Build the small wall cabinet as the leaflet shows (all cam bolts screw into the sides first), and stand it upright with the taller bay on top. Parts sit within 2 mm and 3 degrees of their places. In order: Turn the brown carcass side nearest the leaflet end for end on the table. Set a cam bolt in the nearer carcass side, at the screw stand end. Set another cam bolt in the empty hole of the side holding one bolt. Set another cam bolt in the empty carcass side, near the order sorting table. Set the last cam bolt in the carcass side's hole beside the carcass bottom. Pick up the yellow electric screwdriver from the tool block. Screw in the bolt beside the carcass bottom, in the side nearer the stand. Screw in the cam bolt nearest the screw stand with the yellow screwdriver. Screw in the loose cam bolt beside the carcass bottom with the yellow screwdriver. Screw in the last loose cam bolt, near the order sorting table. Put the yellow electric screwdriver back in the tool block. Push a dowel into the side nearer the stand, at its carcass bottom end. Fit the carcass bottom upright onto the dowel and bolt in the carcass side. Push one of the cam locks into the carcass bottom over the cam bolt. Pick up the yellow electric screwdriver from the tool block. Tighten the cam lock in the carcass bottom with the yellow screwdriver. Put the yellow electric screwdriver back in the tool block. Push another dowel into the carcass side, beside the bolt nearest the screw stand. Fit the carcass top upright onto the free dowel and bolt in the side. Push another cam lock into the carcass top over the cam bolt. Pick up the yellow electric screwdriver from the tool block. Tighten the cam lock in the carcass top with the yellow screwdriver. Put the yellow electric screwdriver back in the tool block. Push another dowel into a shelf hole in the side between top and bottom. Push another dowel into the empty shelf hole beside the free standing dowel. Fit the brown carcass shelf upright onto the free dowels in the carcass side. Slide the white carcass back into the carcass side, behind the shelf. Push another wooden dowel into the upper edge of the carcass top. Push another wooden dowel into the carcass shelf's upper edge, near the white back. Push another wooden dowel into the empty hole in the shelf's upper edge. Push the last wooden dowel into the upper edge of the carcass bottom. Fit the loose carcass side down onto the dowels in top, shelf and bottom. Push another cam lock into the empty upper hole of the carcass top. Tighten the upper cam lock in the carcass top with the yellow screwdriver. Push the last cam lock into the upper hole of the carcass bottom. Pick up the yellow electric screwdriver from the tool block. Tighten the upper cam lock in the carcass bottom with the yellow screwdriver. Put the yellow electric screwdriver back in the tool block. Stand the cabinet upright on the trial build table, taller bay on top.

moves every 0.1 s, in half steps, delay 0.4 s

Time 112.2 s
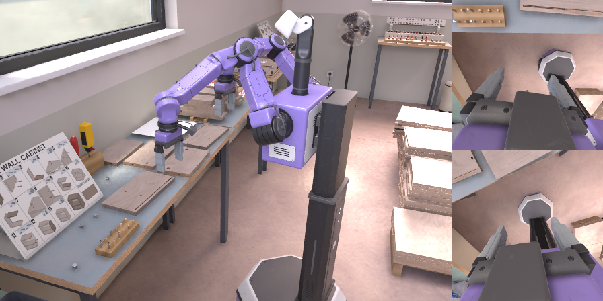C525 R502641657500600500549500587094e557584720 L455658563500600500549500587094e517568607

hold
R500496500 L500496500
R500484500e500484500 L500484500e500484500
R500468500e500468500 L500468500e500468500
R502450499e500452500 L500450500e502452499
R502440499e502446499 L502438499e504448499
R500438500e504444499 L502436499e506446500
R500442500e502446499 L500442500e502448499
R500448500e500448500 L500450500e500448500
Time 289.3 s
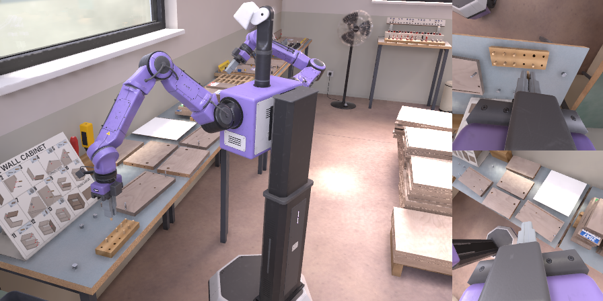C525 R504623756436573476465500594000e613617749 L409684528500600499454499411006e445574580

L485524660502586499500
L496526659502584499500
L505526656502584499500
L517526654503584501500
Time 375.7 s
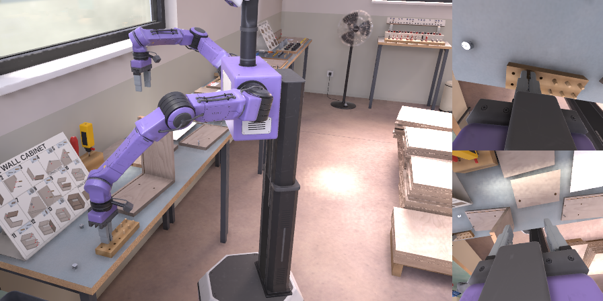C525 R411625684500600500533500595067e467579745 L405709522499600500531500595006e466597531

L497384505499504498500
L498370520501508497500
L490396560501524497500
L482440602501540497500
L474494636499554498500
L469528648500558500500e463520556
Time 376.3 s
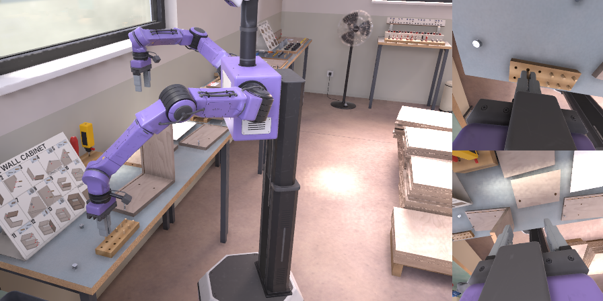C525 R411625684500600500533500595067e467579745 L404699522500600500532500595006e468589530

L472548651500560500500
L474552649503558501500
L474550643503556501500
L475548634503554501500
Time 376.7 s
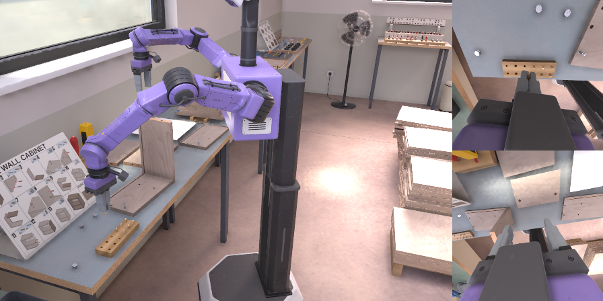C525 R411625684500600500533500595067e467579745 L402685536501600500550500586006e468579535

L479538612501544502500
L485530585501534502500
L490516549501520502500
hold
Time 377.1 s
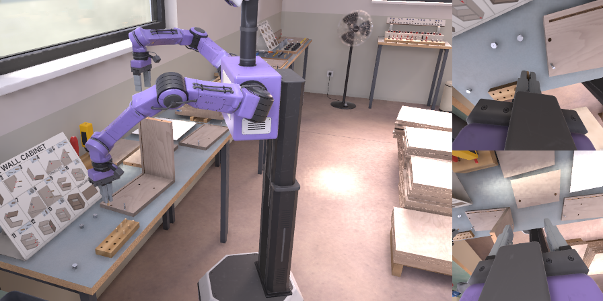C525 R411625684500600500533500595067e467579745 L397694562501600500577499563006e460587547

hold
L500500500
hold
L500502500
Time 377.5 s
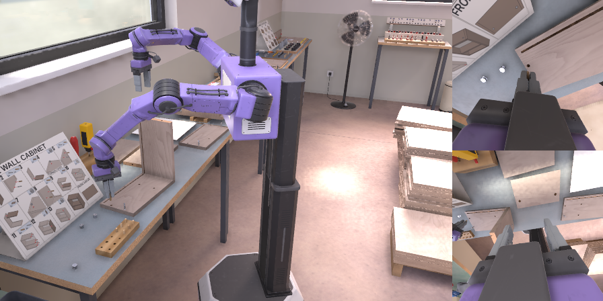C525 R411625684500600500533500595067e467579745 L393700578501600500590499544006e456594556

L500514500
L499526498500498500500
L499530498
L499526498
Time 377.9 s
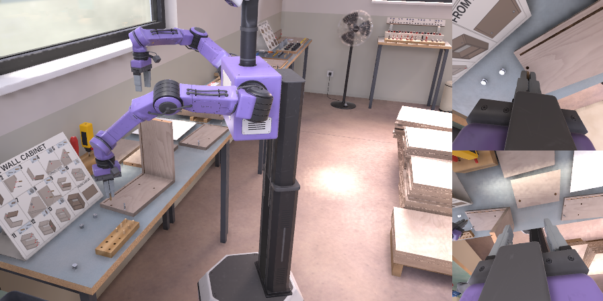C525 R411625684500600500533500595067e467579745 L393700579500600500590500543006e456594556

L500520500
L502514499
L502508499
hold
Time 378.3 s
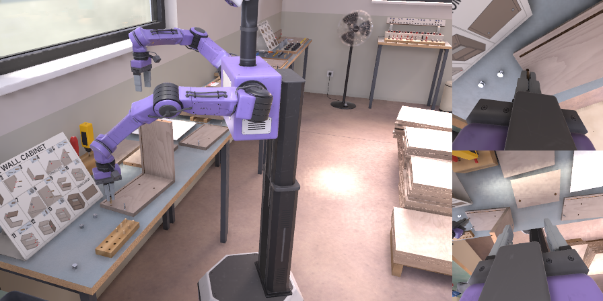C525 R411625684500600500533500595067e467579745 L393704579501600500590499544006e456597557

hold
hold
hold
hold
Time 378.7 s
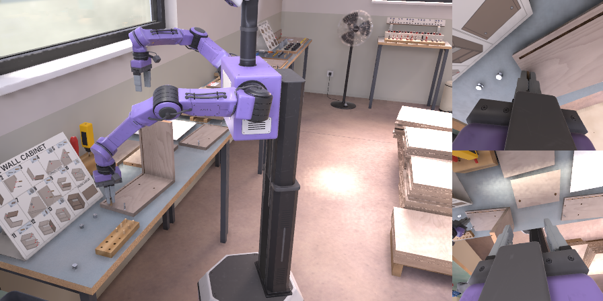C525 R411625684500600500533500595067e467579745 L393706579500600500590500544006e456599558

L499502498
hold
hold
L499506498498500501500
L499510498
L499512498
L499512498500500500513
L499512498
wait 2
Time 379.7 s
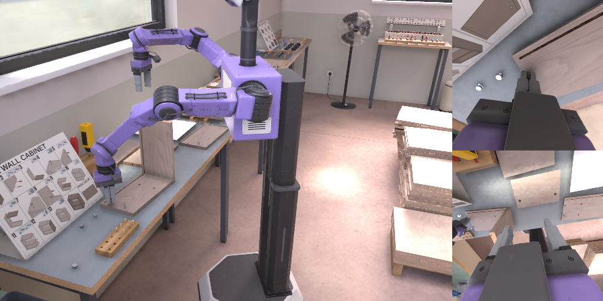C525 R411625684500600500533500595067e467579745 L393707579500600500590500544006e456600558

hold
L500500500
L503496501
L502486499
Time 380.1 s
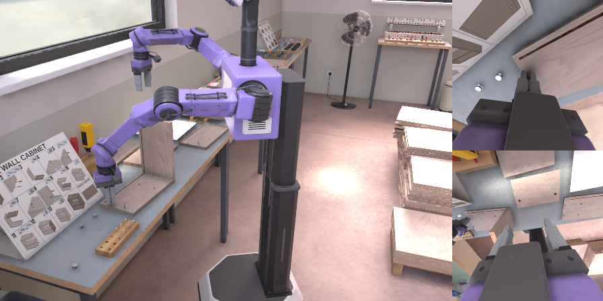C525 R411625684500600500533500595067e467579745 L393707579500600500590500544018e456600558

L500476500
L499472498
L500474500
hold
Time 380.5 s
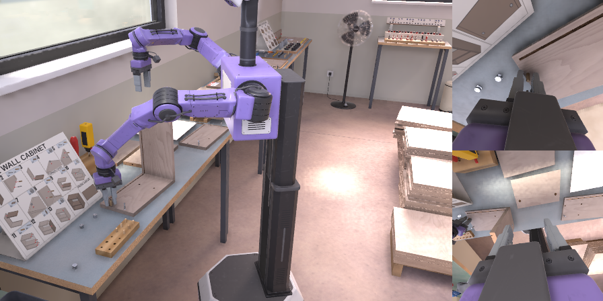C525 R411625684500600500533500595067e467579745 L393708579500600500590500544019e456601558

hold
hold
L500500500500500500481
hold
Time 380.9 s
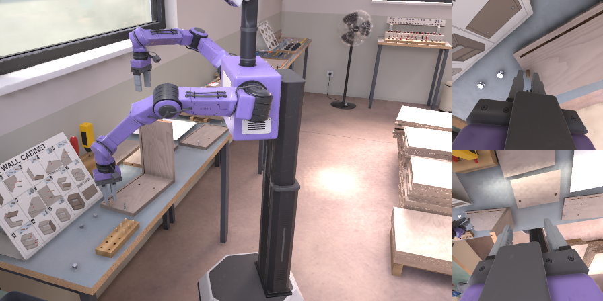C525 R411625684500600500533500595067e467579745 L393704578500600500590500544019e456597557

hold
hold
hold
L500506500
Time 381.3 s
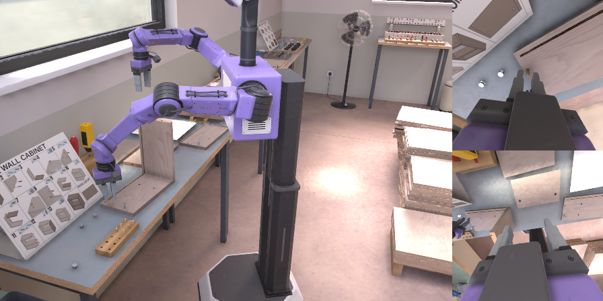C525 R411625684500600500533500595067e467579745 L393703579500600500590500544011e456597557

L500512500
L500520500
L500520500
L500524500
L500528500
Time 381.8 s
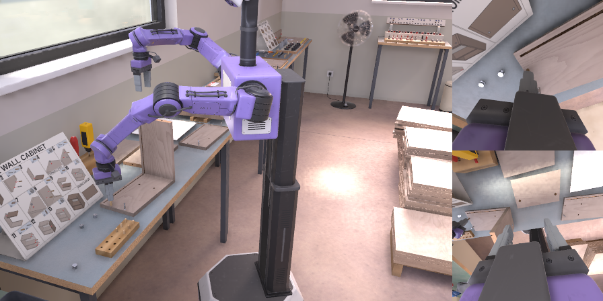C525 R411625684500600500533500595067e467579745 L393704579500600500590500544000e456597557

hold
hold
hold
hold
